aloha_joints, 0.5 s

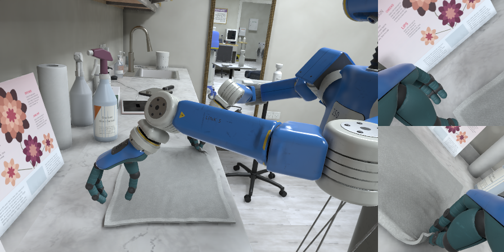R joints 39 59 -39 127 43 -81 54, 522 -163 943, 0 0 -100, 99 17 0, 0, tips 14 38 125, 22 50 126, 4 50 126. L joints 73 57 -67 81 61 -64 51, 722 236 990, 0 0 -100, -99 -10 0, 38, tips 15 -20 124, 21 -73 125, 4 -73 125. Torso joints 606. Base. Camera 595 762 1349, -4 -94 -34, -100 1 8
[1.279, 1.001, -1.170, 1.421, 1.068, -1.109, 0.895, 0.39, 0.015, -0.020, 0.124, 0.021, -0.073, 0.125, 0.004, -0.073, 0.125, 0.685, 1.028, -0.689, 2.212, 0.756, -1.421, 0.948, 0.00, 0.014, 0.038, 0.125, 0.022, 0.050, 0.126, 0.004, 0.050, 0.126, 0.606, 0.000, 0.000, 0.000]

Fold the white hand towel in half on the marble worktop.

[1.279, 1.002, -1.170, 1.421, 1.068, -1.109, 0.895, 0.39, 0.016, -0.021, 0.124, 0.021, -0.073, 0.125, 0.004, -0.073, 0.126, 0.683, 1.050, -0.669, 2.238, 0.779, -1.432, 0.951, 0.43, 0.015, 0.018, 0.124, 0.021, 0.076, 0.125, 0.004, 0.074, 0.125, 0.606, 0.000, 0.000, 0.000]
